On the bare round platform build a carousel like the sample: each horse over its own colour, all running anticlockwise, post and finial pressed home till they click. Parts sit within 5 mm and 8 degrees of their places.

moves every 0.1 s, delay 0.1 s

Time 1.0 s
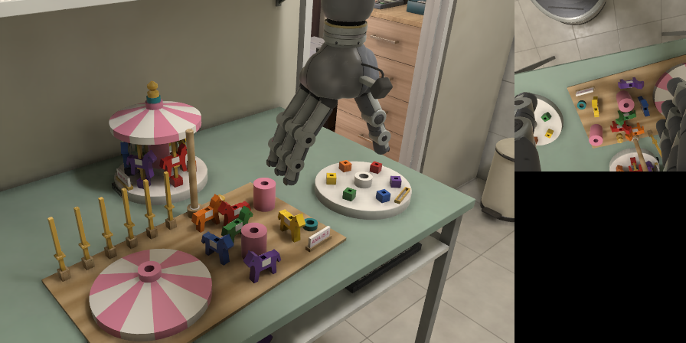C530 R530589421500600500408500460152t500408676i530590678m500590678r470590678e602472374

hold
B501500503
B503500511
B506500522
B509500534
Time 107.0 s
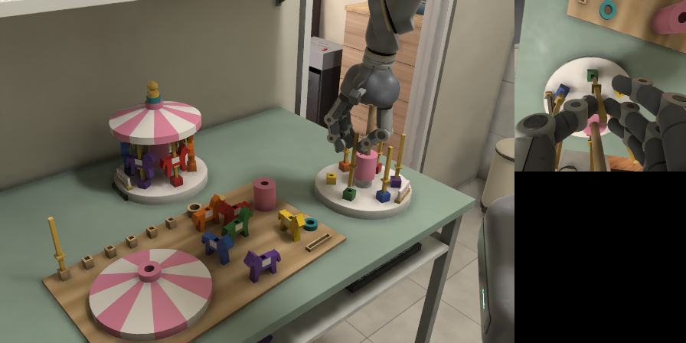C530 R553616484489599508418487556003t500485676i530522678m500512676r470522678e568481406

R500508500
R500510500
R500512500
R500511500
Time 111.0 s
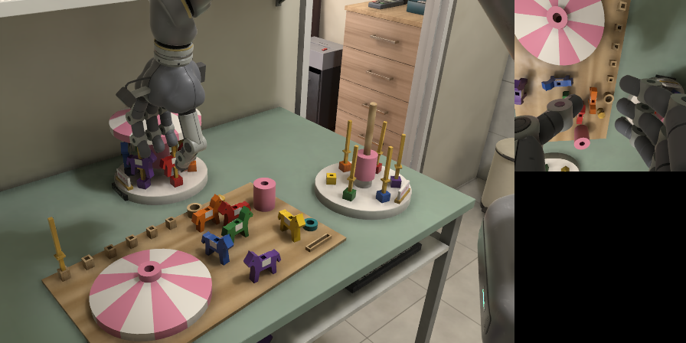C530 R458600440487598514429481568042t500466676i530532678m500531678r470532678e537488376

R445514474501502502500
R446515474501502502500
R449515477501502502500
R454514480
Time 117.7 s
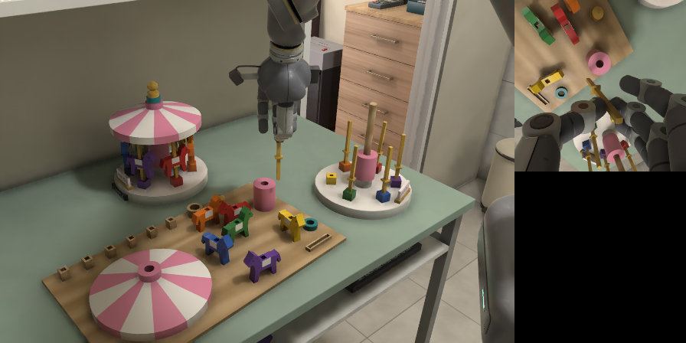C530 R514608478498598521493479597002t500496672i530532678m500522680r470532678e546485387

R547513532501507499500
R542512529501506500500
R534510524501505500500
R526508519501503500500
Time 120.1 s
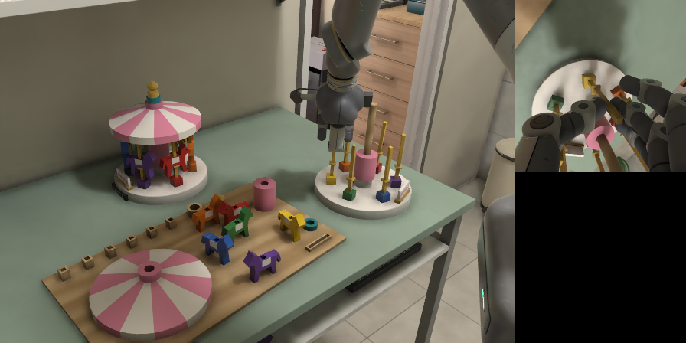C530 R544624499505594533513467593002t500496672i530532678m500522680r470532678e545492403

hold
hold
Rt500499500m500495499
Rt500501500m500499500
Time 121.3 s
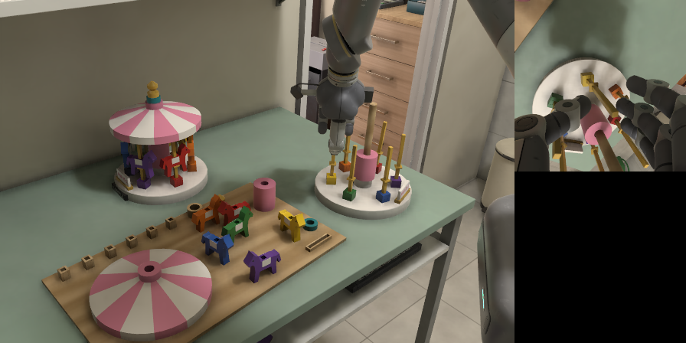C530 R544620499505594533513466593033t500474675i530540678m500530679r470540678e545491402

R500474500i500493500r500493500
R499476499i500493500r500493500
R495480495499502501500r500494500
R491485488498505501500t500499500
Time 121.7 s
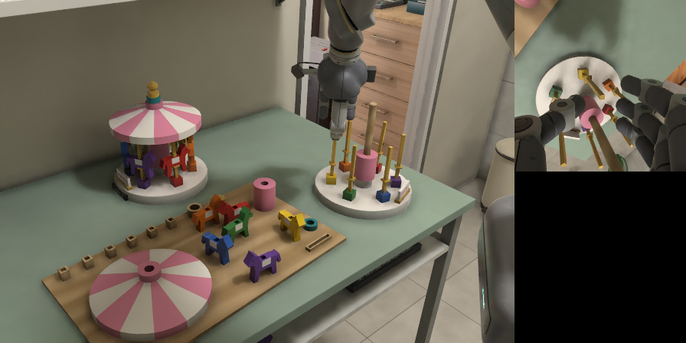C530 R544609498504594533513467593038t500469676i530532678m500530678r470532678e548486397

R482492478497510502500t500499500m500499500
R473499468496516503500e481504475
R468510462494523504500e473512476
R466520461493527505500e469518480
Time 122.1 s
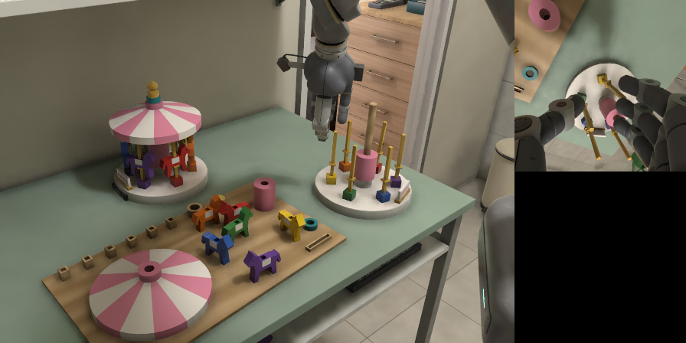C530 R535607487506596527533473590038t500468676i530530678m500530678r470530678e545486388

R468529463493529504500e467523485
R471533466493529503500
R476532471494525502500
R479530475496520501500
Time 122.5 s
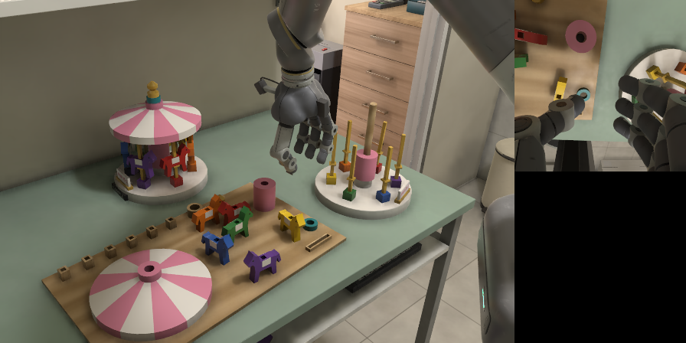C530 R521620470510599514570483569038t500468676i530530678m500530678r470530678e530495380

R483526480497514501500
R487522484498509501500
R492515490499505501500
R496509494499503500500
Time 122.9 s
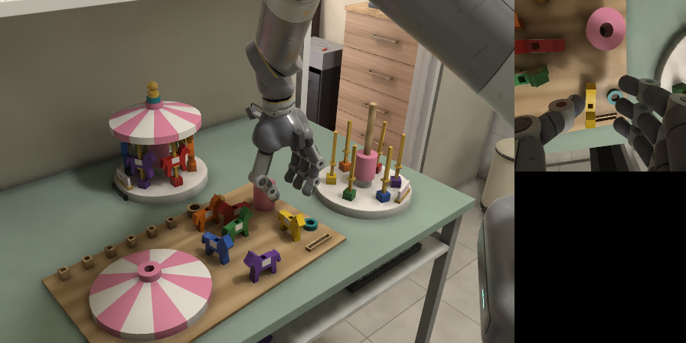C530 R514631462511599508583486555038t500468676i530530678m500529678r470530678e522504378

hold
R500501500
hold
hold
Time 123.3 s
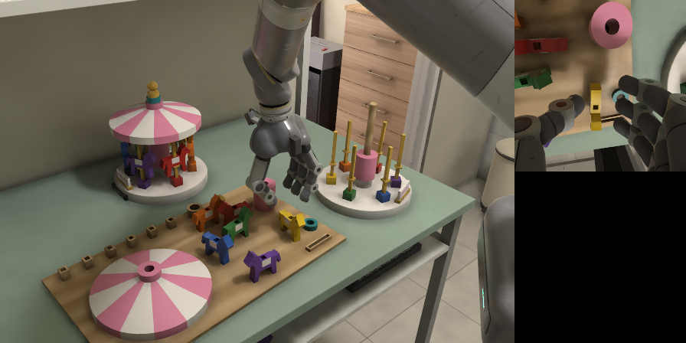C530 R514632461511599507584487553038t500468676i530530678m500529678r470530678e521506377

R501504498t500504500i500495500m500495500r500495500
R502509495t500502499i500498499m500498499r500498499
R505514492t500507499i500496499m500496499r500496499
R506518490t500501500i500499500m500499500r500499500
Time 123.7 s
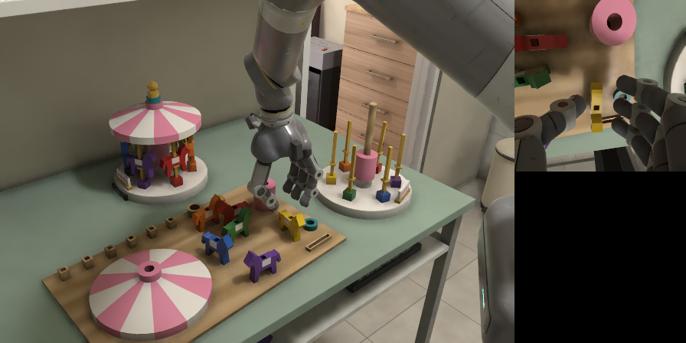C530 R514635459511599507583487553032t500471675i530527678m500527678r470527678e520506378

R506518491t500505499i500497500m500497500r500497500
R505516492t500500501i500498500m500499500r500499500
R504511494t500503500m500498500r500498500
R503506497t500498501i500501500m500501500r500501500
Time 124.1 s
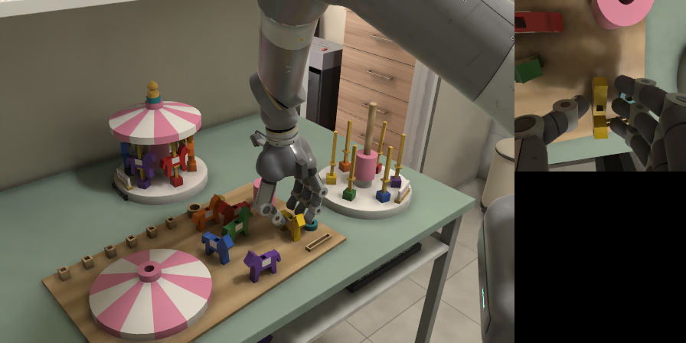C530 R517643456511599507584487553027t500474675i530525678m500525678r470525678e519508378

R501503498t500499500i500500501m500500501r500500501
Ri500499500m500501500r500501500
Ri500499500
R500500500
Rt500507501m500496501
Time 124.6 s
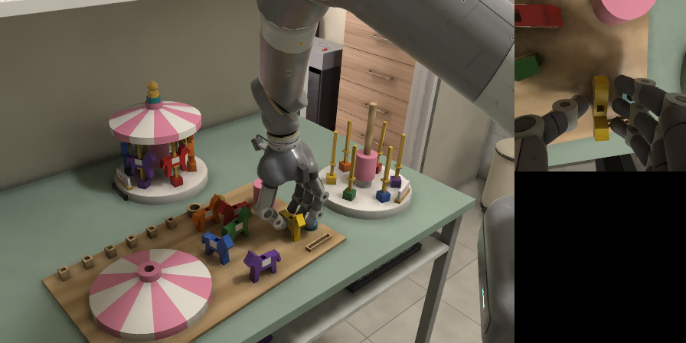C530 R517644455511599507584487553029t500473675i530525678m500525678r470525678e519509378

hold
Rt500507500r500499500
Rm500495500
Rm500494500
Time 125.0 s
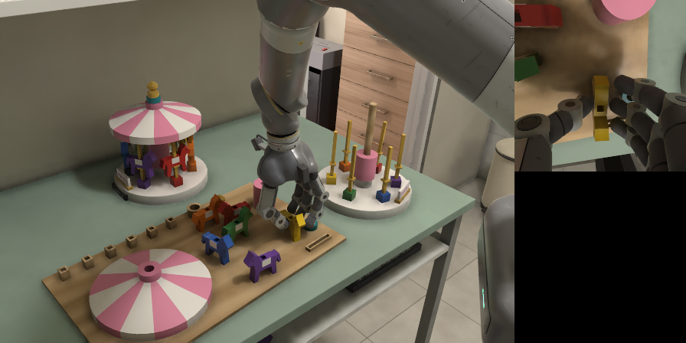C530 R517644455511599507584487553019t500479676i530525678m500521679r470525678e519509378

Rm500494499
Rt500501500m500494499
Rt500502500m500493498
Rt500503500m500493498
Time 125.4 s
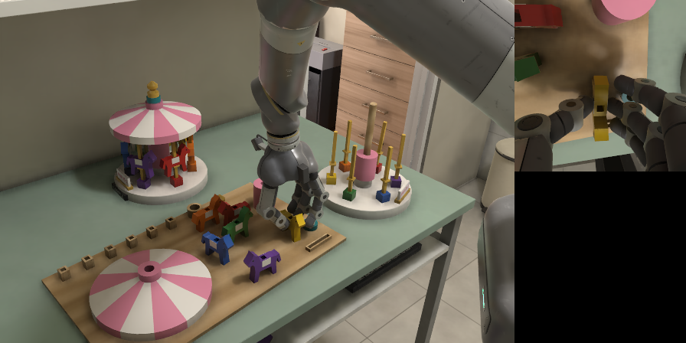C530 R517644455511599507584487553013t500480676i530525678m500516679r470525678e519509378

Rt500505499
Rt500506499
Rt500507498
Rt500507498
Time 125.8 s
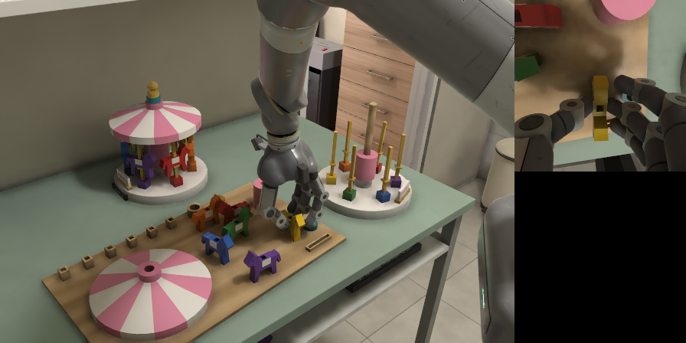C530 R517644455511599507584487553011t500481676i530525678m500516679r470525678e519509378

hold
hold
R500498500
R500493500
R501486501500501500500
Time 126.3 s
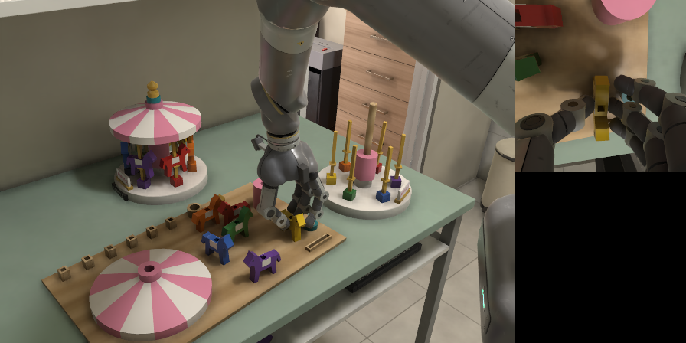C530 R517644455511599507584487553011t500482676i530525678m500517679r470525678e519509378

R506476507500504501500
R511466515500508501500
R518458525499514500500
R522453532499520500500
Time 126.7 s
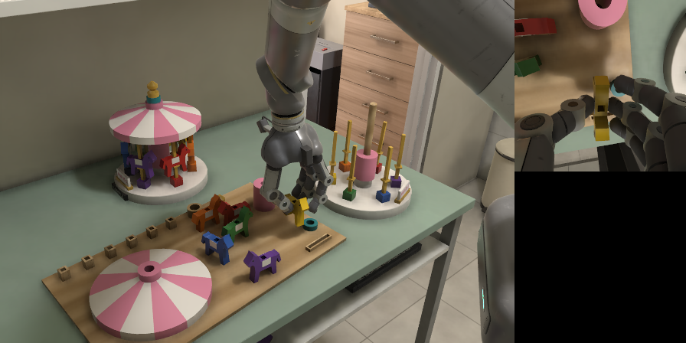C530 R520633458511599507587488548011t500482676i530525678m500517679r470525678e522503377

R526454538500524500500
R528457540500525500500
R529464541500522499500
R528473539500518499500
